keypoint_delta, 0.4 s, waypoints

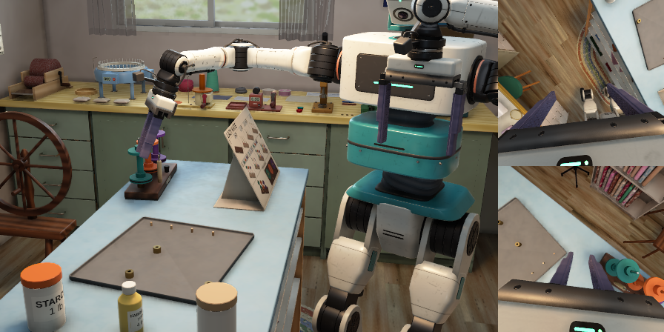R -291 481 1542, -35 93 -13, -35 0 94, 40. L 330 318 1094, 0 100 0, -81 0 59, 128. Base. Camera 1419, 0 32 95, 100 -1 0

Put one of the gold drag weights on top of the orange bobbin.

R507547365514499492498499484 L500500500 B500500500
